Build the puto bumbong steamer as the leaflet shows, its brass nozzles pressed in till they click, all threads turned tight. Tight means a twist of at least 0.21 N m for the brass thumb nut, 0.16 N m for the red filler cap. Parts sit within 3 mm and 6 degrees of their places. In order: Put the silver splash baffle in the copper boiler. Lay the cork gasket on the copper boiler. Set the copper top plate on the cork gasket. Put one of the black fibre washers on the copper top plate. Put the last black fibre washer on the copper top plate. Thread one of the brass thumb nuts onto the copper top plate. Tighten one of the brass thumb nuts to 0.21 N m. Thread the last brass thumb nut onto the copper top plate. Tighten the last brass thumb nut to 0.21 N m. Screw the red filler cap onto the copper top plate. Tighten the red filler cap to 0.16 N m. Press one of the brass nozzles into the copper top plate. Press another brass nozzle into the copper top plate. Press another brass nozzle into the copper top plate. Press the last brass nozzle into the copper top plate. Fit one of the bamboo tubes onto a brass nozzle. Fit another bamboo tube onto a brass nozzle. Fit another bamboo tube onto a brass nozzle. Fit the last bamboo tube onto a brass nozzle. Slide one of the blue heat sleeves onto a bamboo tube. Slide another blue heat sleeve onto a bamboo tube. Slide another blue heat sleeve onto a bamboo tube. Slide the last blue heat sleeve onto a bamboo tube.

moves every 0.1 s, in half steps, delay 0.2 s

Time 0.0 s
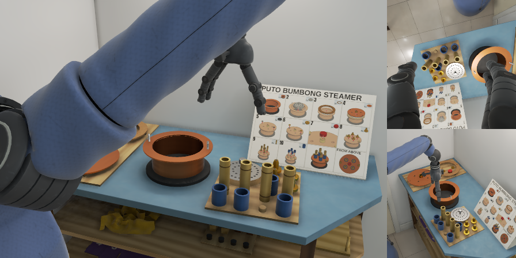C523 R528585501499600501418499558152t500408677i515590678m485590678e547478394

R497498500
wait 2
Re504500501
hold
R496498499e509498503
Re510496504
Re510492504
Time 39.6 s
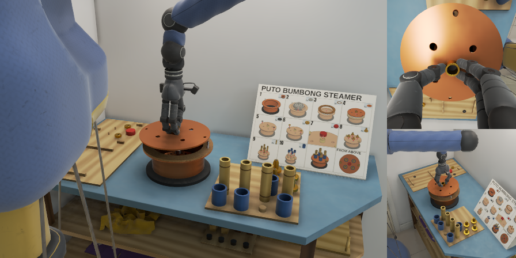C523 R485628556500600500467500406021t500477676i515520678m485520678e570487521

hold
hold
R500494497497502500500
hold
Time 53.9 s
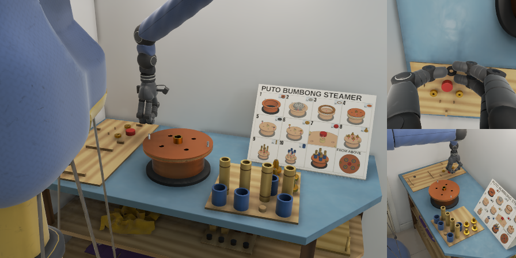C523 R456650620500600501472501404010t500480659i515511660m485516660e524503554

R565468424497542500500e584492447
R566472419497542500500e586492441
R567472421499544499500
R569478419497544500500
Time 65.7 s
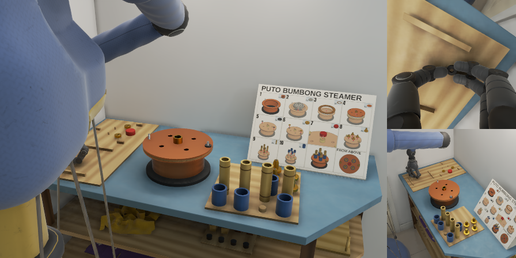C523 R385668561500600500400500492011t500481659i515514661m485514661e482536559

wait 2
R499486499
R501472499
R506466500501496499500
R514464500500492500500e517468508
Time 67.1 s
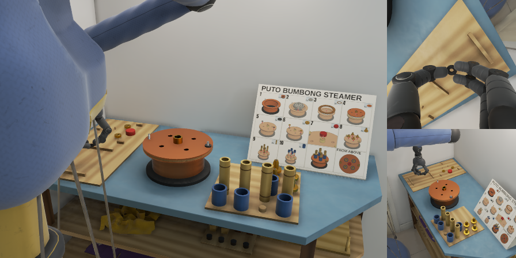C523 R410648563500600501412500453011t500481659i515514660m485514660e506515560

R596462506499456499500
R596464506499456499500e585448465
R596468506499456499500e580450463
R589472505500458500500e574456460
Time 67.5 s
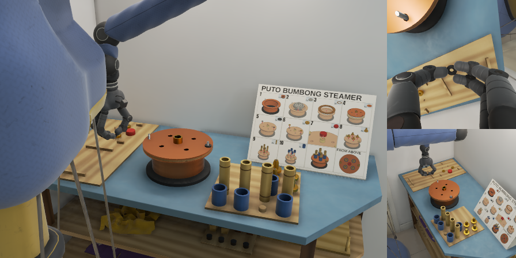C523 R432640564500600500433500426011t500481659i515514660m485514660e525502554

R574482504500464500500e559470465
R555492503499472499500e542484474
R528500502499486499500
R509504503
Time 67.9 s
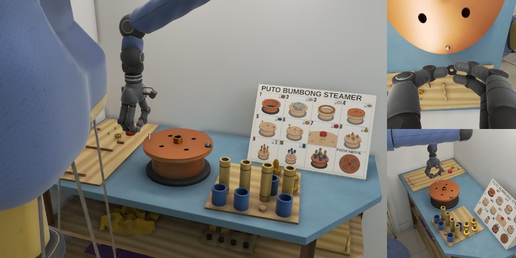C523 R452634565499600500459500409011t500481659i515514660m485514660e541492545

R500506497500498497500
hold
hold
hold
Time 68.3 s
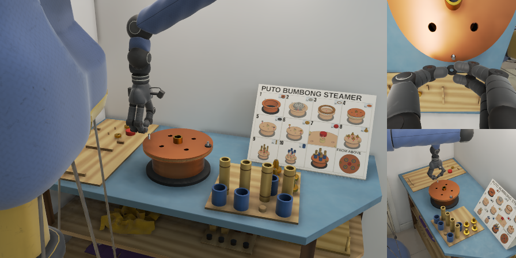C523 R456635566500600500466500406011t500481659i515514660m485514660e544492544

hold
R497496497
hold
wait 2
R508498494
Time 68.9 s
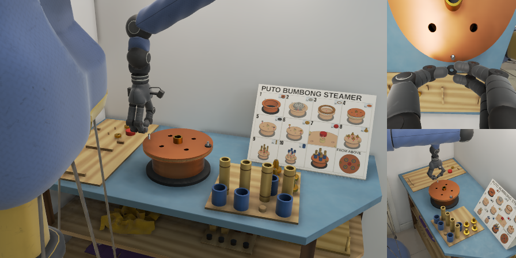C523 R456635566500600500466500406011t500481659i515514660m485514660e544492544

R518500490501500501500
R521502490
R518502490
R511502491
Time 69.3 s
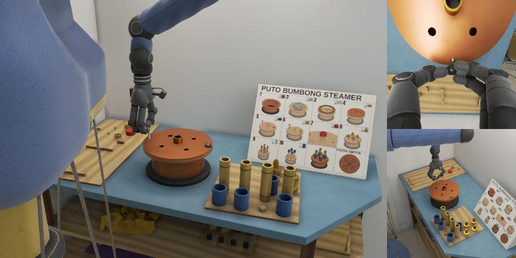C523 R459635565500600500466500406011t500481659i515514660m485514660e546492542

R504502496
R500502497
hold
R499502499
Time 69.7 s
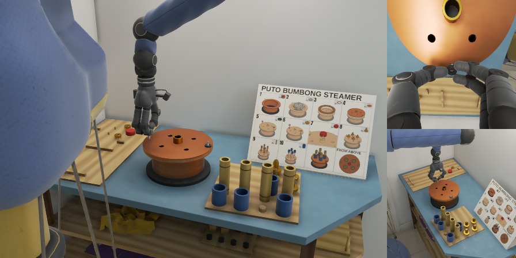C523 R461636564500600500466500406011t500481659i515514660m485514660e549493540

R499502499
R497504497
R497506497
hold
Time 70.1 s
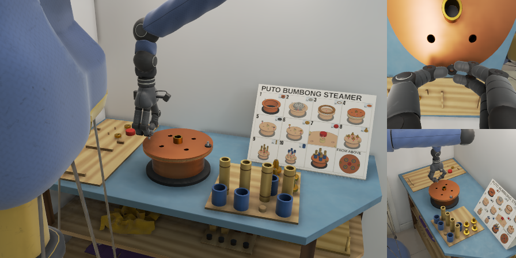C523 R461637564500600500466500406011t500481659i515514660m485514660e549494540

hold
hold
R499504499
R499512499
R499516499
